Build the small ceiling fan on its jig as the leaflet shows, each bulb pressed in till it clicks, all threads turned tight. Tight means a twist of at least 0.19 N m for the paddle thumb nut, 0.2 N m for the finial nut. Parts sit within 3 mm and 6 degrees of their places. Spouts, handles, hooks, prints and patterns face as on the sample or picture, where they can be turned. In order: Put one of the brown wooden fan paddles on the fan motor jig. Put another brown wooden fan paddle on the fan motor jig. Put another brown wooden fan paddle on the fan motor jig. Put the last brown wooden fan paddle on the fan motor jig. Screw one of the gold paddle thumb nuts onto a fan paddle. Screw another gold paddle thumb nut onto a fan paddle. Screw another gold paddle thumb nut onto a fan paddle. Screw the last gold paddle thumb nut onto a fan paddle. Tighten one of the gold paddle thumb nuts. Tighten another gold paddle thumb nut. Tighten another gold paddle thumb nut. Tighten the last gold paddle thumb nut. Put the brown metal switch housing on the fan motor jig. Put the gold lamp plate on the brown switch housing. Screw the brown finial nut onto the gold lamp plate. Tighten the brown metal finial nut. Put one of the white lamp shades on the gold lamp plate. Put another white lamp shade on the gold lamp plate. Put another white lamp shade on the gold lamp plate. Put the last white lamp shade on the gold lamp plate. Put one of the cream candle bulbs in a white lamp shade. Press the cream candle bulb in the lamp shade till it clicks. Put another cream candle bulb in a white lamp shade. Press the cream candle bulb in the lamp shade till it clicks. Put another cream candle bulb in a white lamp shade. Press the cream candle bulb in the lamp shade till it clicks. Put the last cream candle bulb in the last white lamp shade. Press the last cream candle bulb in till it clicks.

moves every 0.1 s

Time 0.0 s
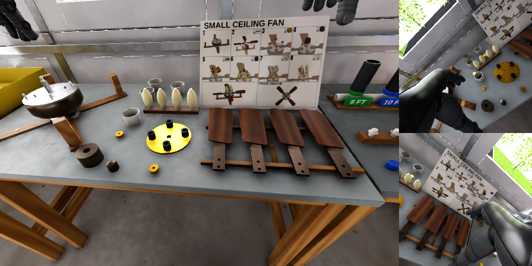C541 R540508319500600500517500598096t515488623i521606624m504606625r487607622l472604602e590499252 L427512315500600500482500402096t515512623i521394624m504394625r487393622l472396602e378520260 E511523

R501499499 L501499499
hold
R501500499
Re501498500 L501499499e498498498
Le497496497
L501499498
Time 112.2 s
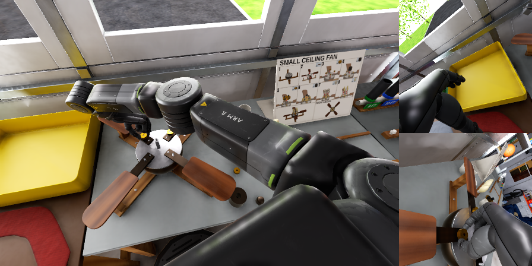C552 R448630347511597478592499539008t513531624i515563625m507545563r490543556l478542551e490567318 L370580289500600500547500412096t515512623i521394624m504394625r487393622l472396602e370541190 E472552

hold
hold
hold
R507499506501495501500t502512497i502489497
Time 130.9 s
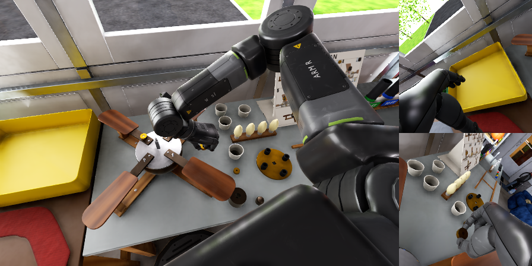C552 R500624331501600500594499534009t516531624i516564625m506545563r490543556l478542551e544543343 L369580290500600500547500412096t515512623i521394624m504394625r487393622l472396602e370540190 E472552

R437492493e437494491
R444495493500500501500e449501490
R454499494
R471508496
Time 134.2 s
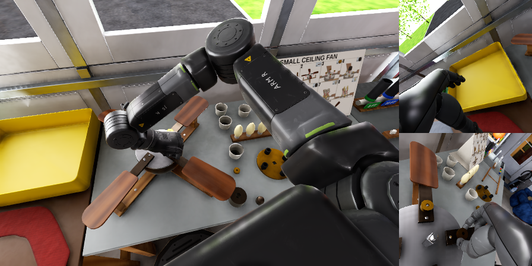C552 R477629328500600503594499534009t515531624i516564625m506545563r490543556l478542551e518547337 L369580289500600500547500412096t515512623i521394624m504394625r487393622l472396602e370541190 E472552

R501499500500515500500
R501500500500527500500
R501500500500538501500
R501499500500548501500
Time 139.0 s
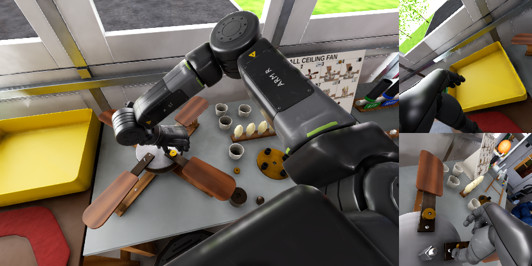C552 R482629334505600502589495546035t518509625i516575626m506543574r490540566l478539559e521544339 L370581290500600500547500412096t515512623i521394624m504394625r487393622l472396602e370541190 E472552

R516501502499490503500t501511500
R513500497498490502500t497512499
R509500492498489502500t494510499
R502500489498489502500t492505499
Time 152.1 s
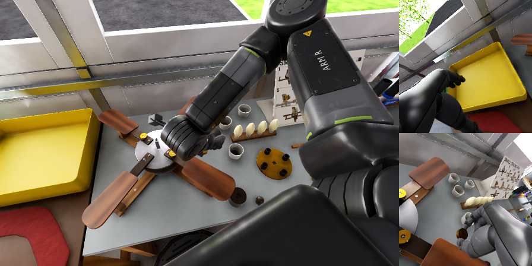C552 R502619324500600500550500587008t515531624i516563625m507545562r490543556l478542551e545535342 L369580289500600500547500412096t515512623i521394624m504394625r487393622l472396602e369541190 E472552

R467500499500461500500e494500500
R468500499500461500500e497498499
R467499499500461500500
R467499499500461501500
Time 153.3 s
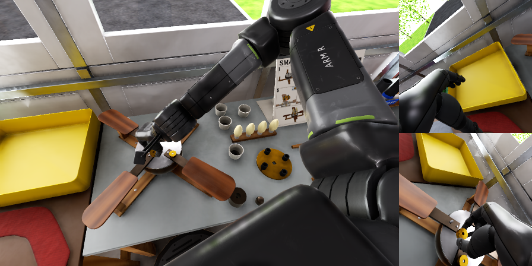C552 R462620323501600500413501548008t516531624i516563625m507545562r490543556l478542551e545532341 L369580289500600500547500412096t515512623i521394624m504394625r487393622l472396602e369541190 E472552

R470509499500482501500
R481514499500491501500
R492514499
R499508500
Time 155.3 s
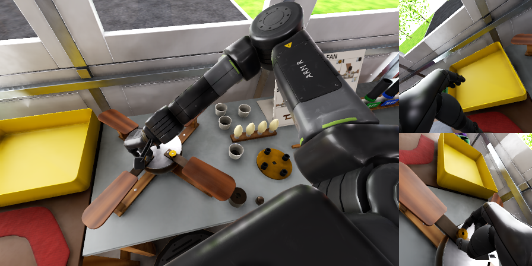C552 R453629323499600501406499533008t516530624i516563625m507545562r490543556l478542551e540542342 L369580289500600500547500412096t515512623i521394624m504394625r487393622l472396602e370541190 E472552

hold
R501498499
hold
hold
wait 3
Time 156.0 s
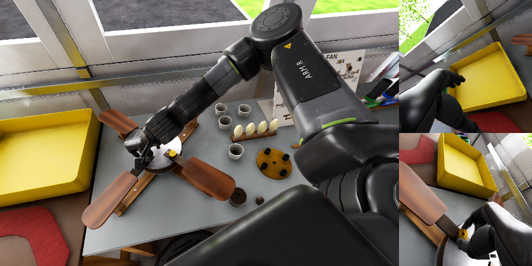C552 R453629323499600501406499533009t516530624i516563625m507545562r490543556l478542551e540542342 L369580289500600500547500412096t515512623i521394624m504394625r487393622l472396602e369541190 E472552

R501499499500507500500
R501499499500515500500
R501499499500528500500
R501499499500536500500t504520493
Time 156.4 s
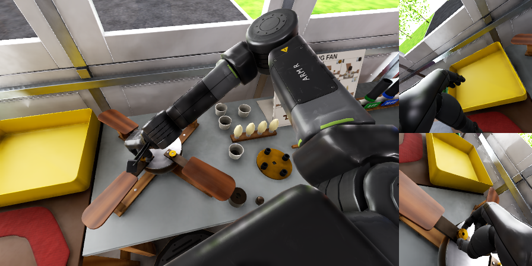C552 R453629323500600501413499550009t515530624i517563625m507545562r490543556l478542551e538545342 L369580289500600500547500412096t515512623i521394624m504394625r487393622l472396602e369541190 E472552

R501499499500540501500
R501499499500538500500
R501499499500537500500
R501499499500537500500
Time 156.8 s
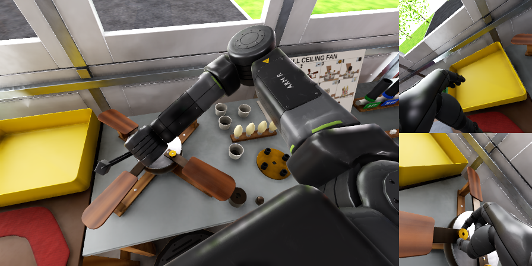C552 R453629323500600501449499586009t515530624i517563625m507545562r490543556l478542551e528551341 L369580289500600500547500412096t515512623i521394624m504394625r487393622l472396602e369541190 E472552

R501499499501537500500
R501499499501534500500
R501499499500523500500
hold
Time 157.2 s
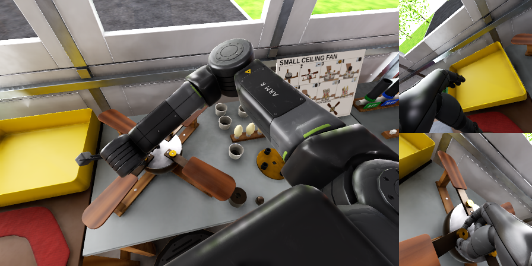C552 R453629323500600501489499599008t515530624i516563625m507545562r490543556l478542551e519556338 L369580289500600500547500412096t515512623i521394624m504394625r487393622l472396602e370541190 E472552

Rt505520493
hold
hold
R494499507500496500500t502510497i501489497
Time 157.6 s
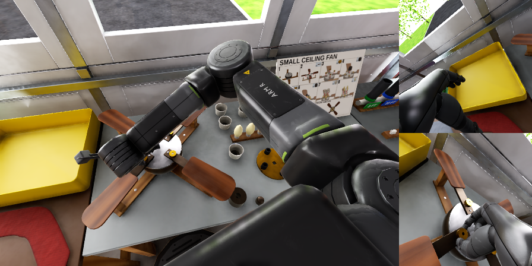C552 R453629323500600501491499600008t516530624i516563625m507545562r490543556l478542551e519557338 L369580289500600500547500412096t515512623i521394624m504394625r487393622l472396602e369541190 E472552

R489498515500493500500t499500500i500499500
R487498520501491500500t500500499i500502500
R491499521501491500500t501503499i500506501
R497500520500491500500t499505499i500505501
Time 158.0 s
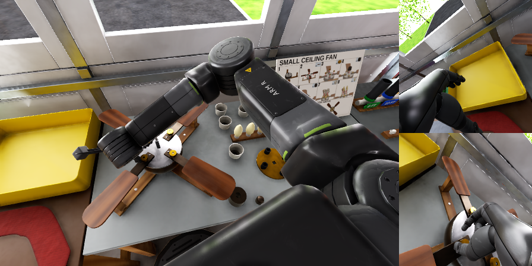C552 R449629328500600501480499598017t518523625i516563625m507545562r490543556l478542551e520555339 L369580290500600500547500412096t515512623i521394624m504394625r487393622l472396602e370541191 E472552

R502500518500491500500t498504499i500504500
R507500514500491500500t496496500i499509500m500499504r500498504l501498502
R510499508500491500500t495493500i499509500m500499506r500499504l500499503
R510499500500490500500t496491500m500500506r500498507l501498506
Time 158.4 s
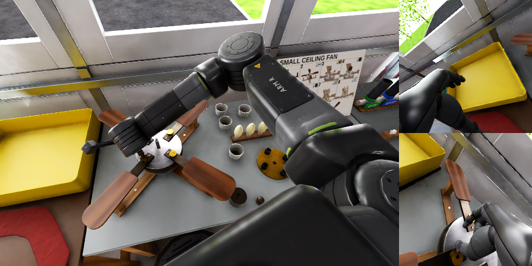C552 R450629333500600501469499595018t517525624i516572625m507544566r490542559l478540553e525553340 L370580289500600500547500412096t515512623i521394624m504394625r487393622l472396602e370541190 E472552

R510500494500490500500t496491500m499500506l500500504
R510501488499490500500t496489501m499500506r500500503l500500502
R509501484499490500500t497487501r500500502l500500502
R504501482499490500500t499484502r500500502
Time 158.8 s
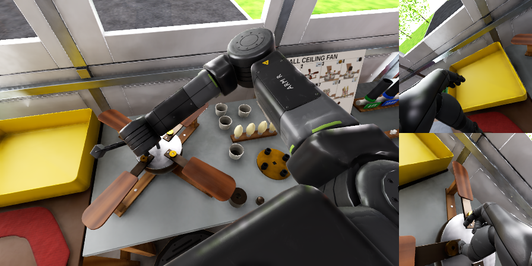C552 R453629330500600500457500590019t510525623i516574626m506543573r490541563l478540557e530552341 L369580289500600500547500412096t515512623i521394624m504394625r487393622l472396602e370541189 E472552

R498500483500490500500t503485502
R492500487500491500500t506491501r500500502l500500501
R490500493500491500500t504502500r500499501
R489499499500491500500t502507500
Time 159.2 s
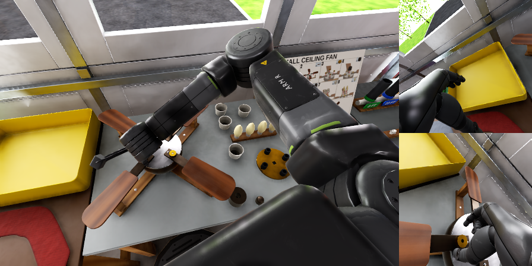C552 R450630326500600500446500584033t514511625i516575626m506544574r490541566l478540559e528552341 L369580289500600500547500412096t515512623i521394624m504394625r487393622l472396602e370541190 E472552

R489499504500490500500t501508500m500500501
R490499508500491500500t500506500i499500500l501499501
R491499511500491501500t500509499
R495499513500491501500t499511499
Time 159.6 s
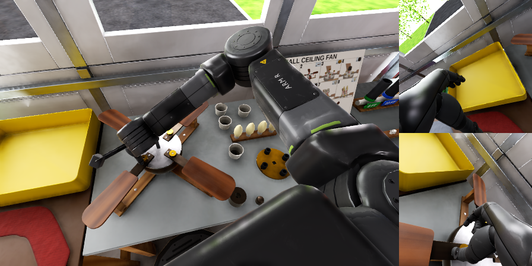C552 R446630327500600500436500576033t518512625i515575626m506543574r490540566l479539560e528551341 L369580290500600500547500412096t515512623i521394624m504394625r487393622l472396602e369541191 E472552

R501499514501491500500t497512499
R507499511501491500500t494510499
R512500507500491500500t491506499
R515500499500490500500t492501500
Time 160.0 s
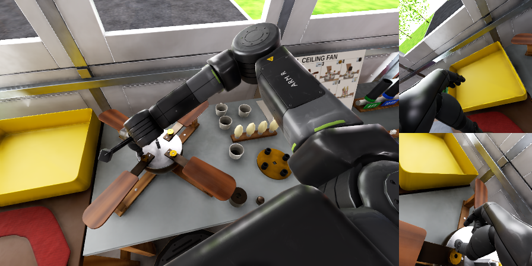C552 R446629331500600500427500568017t517527623i515575626m506543574r490540566l479539560e533550342 L370580290500600500547500412096t515512623i521394624m504394625r487393622l472396602e370541190 E472552

R515500493500490500500t493497500
R512500488500490500500t495493501
R509501485500491500500t498489501
R504501484499491500500t502487502e501497500
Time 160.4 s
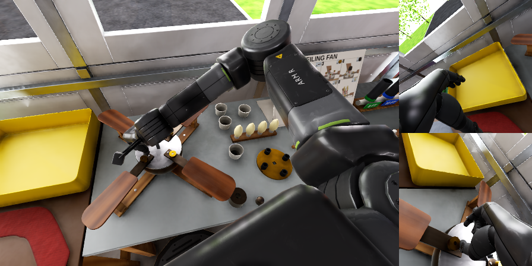C552 R450629328500600501419499558016t508528623i515575626m506543574r490540566l479539560e537549342 L369580289500600500547500412096t515512623i521394624m504394625r487393622l472396602e370541190 E472552

R499500484499490500500t505487502e495495499
R493499487499490500500t508491502
R489500491500491500500t510497501
R486498497500491500500t508501500
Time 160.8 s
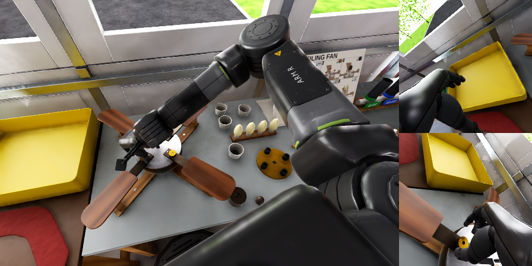C552 R448629323500600500412500547032t513512625i515575626m506543574r490540566l479539560e535546342 L369580289500600500547500412096t515512623i521394624m504394625r487393622l472396602e369541190 E472552

R486499502500491500500t505504500
R489499507500491500500t503508499
R492499510500491501500t500511499
R498499512500491501500t497511499
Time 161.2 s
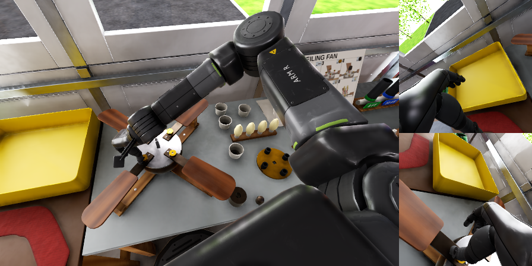C552 R443629325500600500407500536031t523514624i515575626m506543574r490540566l479539560e532545342 L369580289500600500547500412096t515512623i521394624m504394625r487393622l472396602e370540190 E472552

R504499511500491500500t493510499
R511500508500491500500t492505500
R515500504500491500500t491501500
R517501499500490500500t492496501
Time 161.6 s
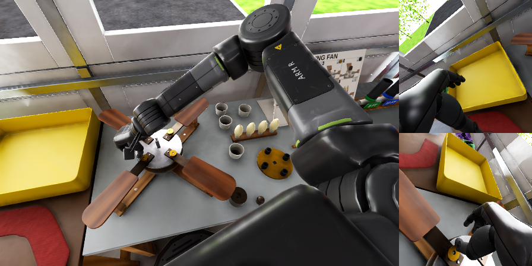C552 R445629327500600500403500524015t518529623i515575626m506543574r490540566l479539560e535542342 L370580289500600500547500412096t515512623i521394624m504394625r487393622l472396602e370540190 E472552

R517501494500490500500t493491501
R515501489500490500500t496487502
R512501486500491500500t500484503
Rt505485503
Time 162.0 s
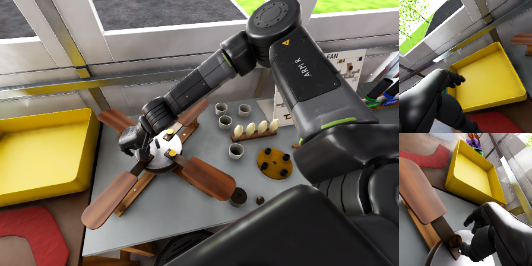C552 R449629325500600501401499511022t506522623i515575626m506543574r490540566l479539560e538539341 L369580289500600500547500412096t515512623i521394624m504394625r487393622l472396602e370541190 E472552

R503500493t508490502
Rt508496500
Rt503503500
Rt501506499
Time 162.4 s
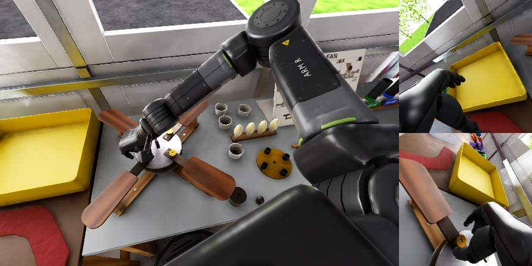C552 R450629323500600500400500510031t515513625i515575626m506543574r490540566l479539560e538540342 L369580289500600500547500412096t515512623i521394624m504394625r487393622l472396602e370541190 E472552

R501500498
R498499494t500506499
R494499492t500506500
R489498492500499500500t501507500
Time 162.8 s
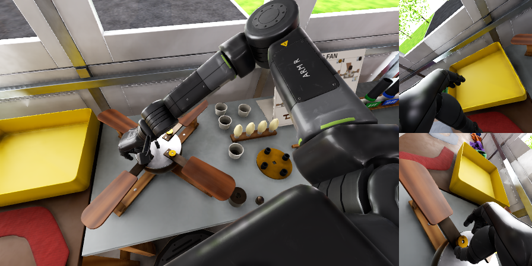C552 R449630322500600500400500510030t513514625i515575626m506543574r490540566l479539560e536540342 L369580289500600500547500412096t515512623i521394624m504394625r487393622l472396602e369541190 E472552

R486498496t502509499
R485498502t502511499
R487499507t499513499
R490499512t496511499
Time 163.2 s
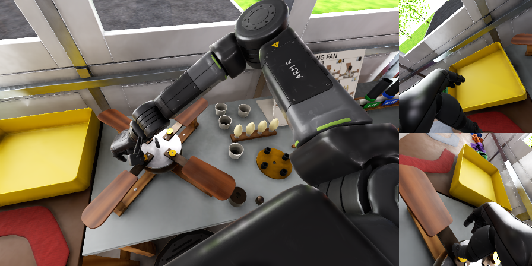C552 R444629321500600500400500509024t520520624i515575626m506543574r490540566l479539560e532540341 L369580289500600500547500412096t515512623i521394624m504394625r487393622l472396602e370541190 E472552

R497499514t494507499
R504499513t495502499
R509499509t499496500
R513499505t500493501
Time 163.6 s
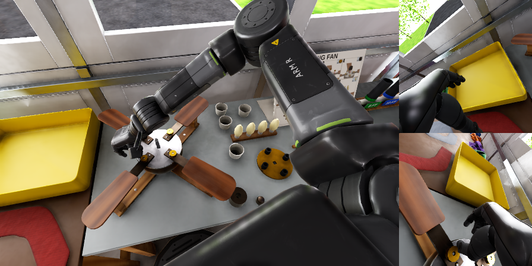C552 R444629326500600500400500509018t514527623i515575626m506543574r490540566l479539560e532538340 L369580289500600500547500412096t515512623i521394624m504394625r487393622l472396602e370540190 E472552

R515499501t501492501
R516500497t501489502
R515500492t503487502
R512500488t505485502
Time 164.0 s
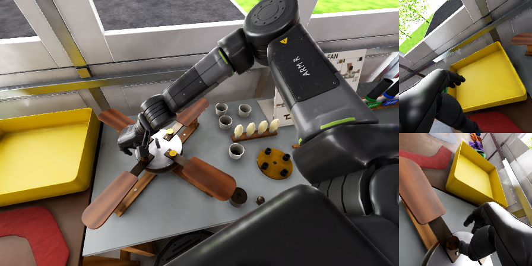C552 R449629326500600501400500509020t510524624i515575626m506543574r490540566l479539560e537538341 L370580289500600500547500412096t515512623i521394624m504394625r487393622l472396602e370540190 E472552

R506500485t507488501
R499499486t507494501
R494500490t502502500
R490500494t499506500
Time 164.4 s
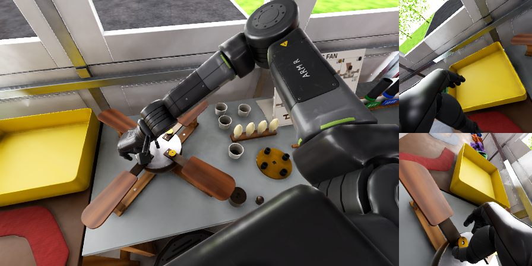C552 R448629322500600500400500509032t517513625i515575626m506543574r490540566l479539560e536540342 L369580289500600500547500412096t515512623i521394624m504394625r487393622l472396602e369541190 E472552

R488499498e484496497
R487498503t497507499e485495497
R488498507t497509499e487495497
R491499511t495511499
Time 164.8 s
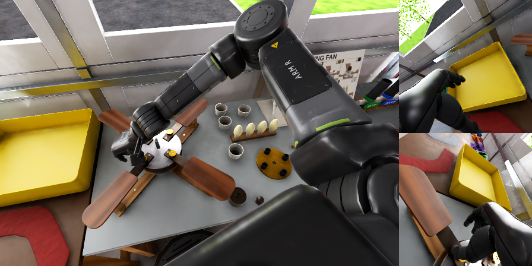C552 R443630321500600500400500509030t520514625i515575626m506543574r490540566l479539560e531540341 L369580290500600500547500412096t515512623i521394624m504394625r487393622l472396602e369541190 E472552

R497499514t492509499
R503499516t490508499
R509499513t489503499
R514500508t493499499
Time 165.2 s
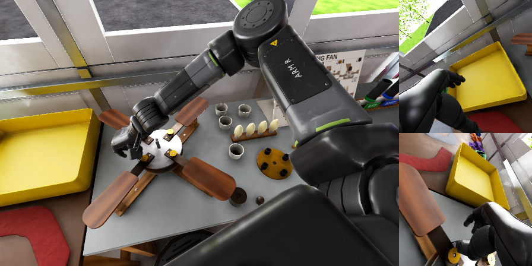C552 R444630326500600500400500509018t513526624i515575626m506543574r490540566l479539560e532539341 L370581290500600500547500412096t515512623i521394624m504394625r487393622l472396602e370541190 E472552

R516499502t497497500
R515499497t499494501
R515498493t502493501
R517499489t504492501
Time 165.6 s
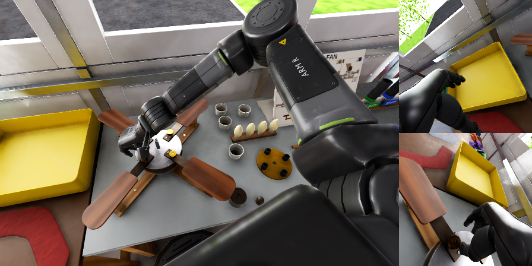C552 R449630326500600500400500509020t508525623i515575626m506543574r490540566l479539560e537539341 L369580289500600500547500412096t515512623i521394624m504394625r487393622l472396602e370541190 E472552

R516500489t506492501
R510499493t506495501
Rt503500501
R501499500
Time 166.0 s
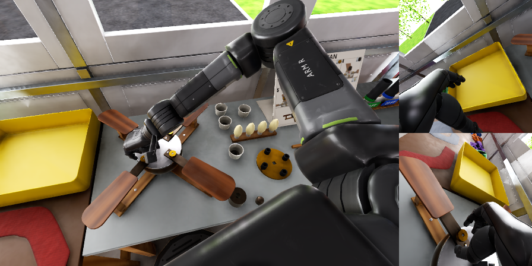C552 R452630323500600500400500509028t514517624i515575626m506543574r490540566l479539560e540540342 L369580289500600500547500412096t515512623i521394624m504394625r487393622l472396602e369541190 E472552

hold
R501497500i500501500
R502484500
R502471500
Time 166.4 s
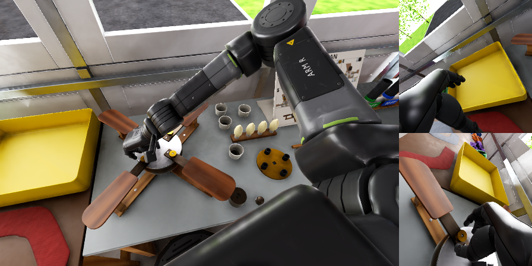C552 R453628323500600500400500509026t515519625i515576626m506543574r490540566l479539560e541539342 L369580289500600500547500412096t515512623i521394624m504394625r487393622l472396602e370541190 E472552

R501466499
R501471499
R501482499
hold
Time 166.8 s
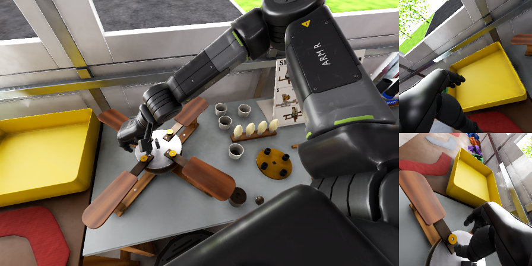C552 R452617323500600500400500509026t515519625i515576626m506543574r490540566l479539560e542529340 L369580289500600500547500412096t515512623i521394624m504394625r487393622l472396602e370541190 E472552

hold
hold
Rt500499500i500501500
Rt500492501i500508501
Rt500482501i500519501
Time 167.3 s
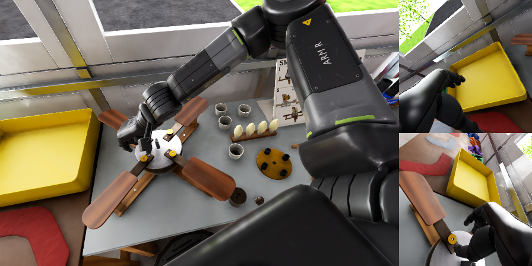C552 R452617323500600500400500509029t515517625i515578626m506543574r490540566l479539560e542529340 L369580289500600500547500412096t515512623i521394624m504394625r487393622l472396602e370541190 E472552

Rt500474499i500525499
Rt500477497i500521497
hold
hold
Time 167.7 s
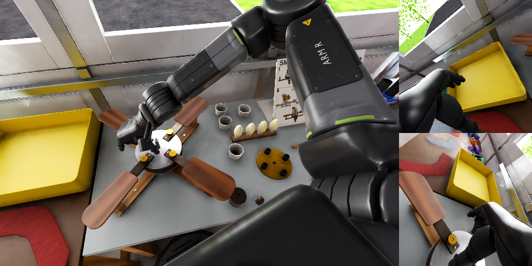C552 R452617323500600500400500509069t515490624i515604624m506544574r490540566l479539560e542529340 L369580289500600500547500412096t515512623i521394624m504394625r487393622l472396602e370541190 E472552

hold
hold
hold
R500491507500501500500t500506502i500498501
R498486517500502500500t500512501i500493501e503494498
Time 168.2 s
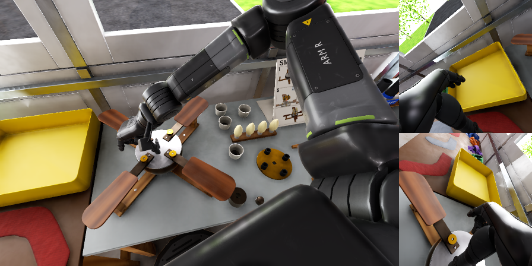C552 R452617324500600500400500509070t515489623i515604624m506544574r490540566l479539560e542528340 L369580289500600500547500412096t515512623i521394624m504394625r487393622l472396602e370541190 E472552

R494494533500504500500t500515500i500488501e501500500
R493511545500507500500t500511498i500487498
R492524549500508500500t500508494i500488492
R493530544500508500500t501510487i501488484
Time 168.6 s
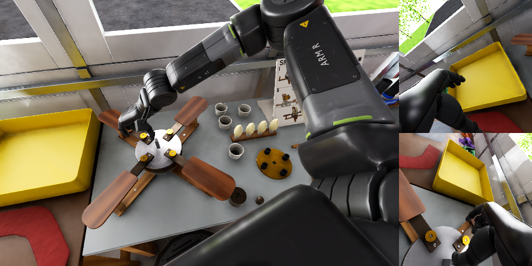C552 R449619339500600500401500517045t515505622i515587623m506544574r490540566l479539560e541531340 L369580289500600500547500412096t515512623i521394624m504394625r487393622l472396602e369541190 E472552

R495532529500505500500t501510485i501489485
R498532515500503501500t501510488i501490490
R500527505t499502496i499501500
R501519501t500506497i500497498m500500498r500501499l500500499
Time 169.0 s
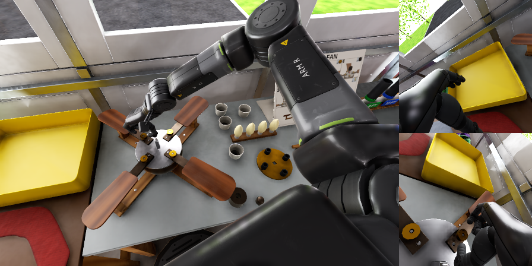C552 R448631347500600499402500522027t516517608i516575608m506544574r490540566l479539560e537540342 L369580289500600500547500412096t515512623i521394624m504394625r487393622l472396602e370541190 E472552

R501510500501500500500t500502499i500497499m501500500r500501500l500501500
Rt501504499i501498499l500501500
Rt501500500i500499500m500500501r500500501l500500501
Rt501505499i501495499m500500498r500500499l500500499
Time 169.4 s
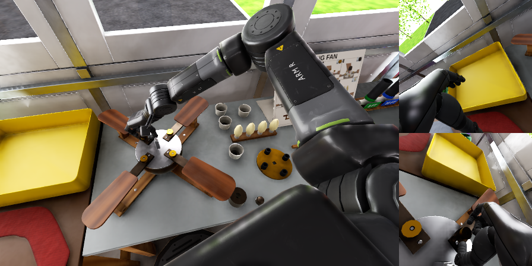C552 R448634347500600500402500522024t516520607i517574608m507543574r490541566l479540560e537542342 L369580289500600500547500412096t515512623i521394624m504394625r487393622l472396602e370541190 E472552

Rt500500499i500499500m499500500r500499500l500499500
Rt500503500i500495500
R502498500500501500500t500503501i500496501m500500501r500500501
R502498500500502500500t500503500
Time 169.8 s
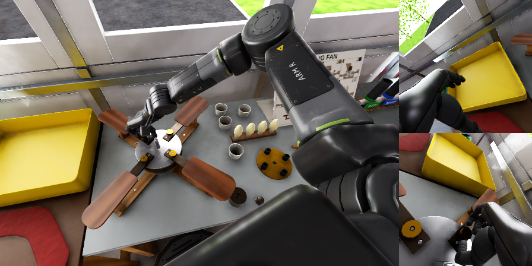C552 R448634347500600500403500522018t517523606i517569608m506543574r490540566l479539560e537542342 L369580289500600500547500412096t515512623i521394624m504394625r487393622l472396602e370541190 E472552

R502498499500503500500t501503500i501495500
R502499499500503500500t501503500i501495500
Rt501503500i501495500
R501499500500502501500t500503500i500500499
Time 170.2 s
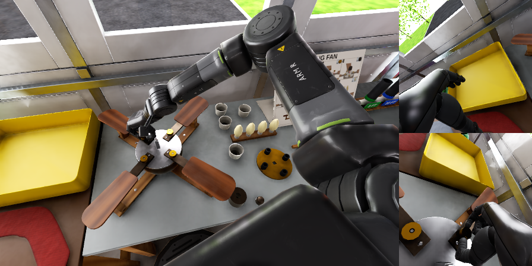C552 R448634347500600500403500526012t518527607i518564608m506543574r490540566l479539560e537543342 L369580289500600500547500412096t515512623i521394624m504394625r487393622l472396602e370541190 E472552

Rt500500499i500498499
R502499499500504500500t501509496i502489495m500500499r500500498l500501499
R502499500500510500500t502519491i504480489m500500497r500500497l501500497
R502499499500520500500t503525487i505476484l501501497
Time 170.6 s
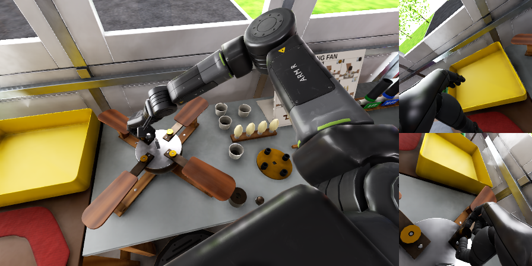C552 R448634347500600500405500532010t517528606i518563608m506543573r490540565l479539558e538545342 L369580289500600500547500412096t515512623i521394624m504394625r487393622l472396602e370541190 E472552

R502499500500532500500t503523488i505478485m500500497r500500497
R502499500500542500500t503520490i504479488m500500497r500500497l501501497e489518499
R502499501501550500500t505522488i505478486m500500497
R502499500501553501500t504519490i504480488m500500497r500500497l500500498
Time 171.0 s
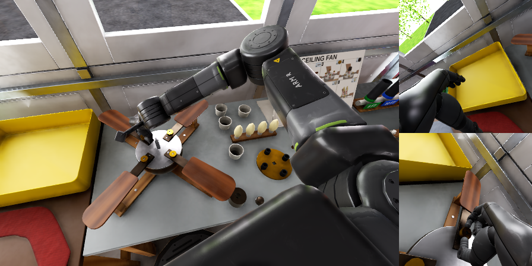C552 R448635347500600500433501574009t515529607i519563608m506544569r491540561l479540555e535552342 L369581290500600500547500412096t515512623i521394624m504394625r487393622l472396602e370541190 E472552

R502499500501554501500t505522488i504478486m500500497r500500497l500500498
R502499500500554500500t505524486i505476484m500500497l500500498
R502499500500554500500t505525485i505475482m500500497r500501497l500501498
R502499500500553500500m500500497
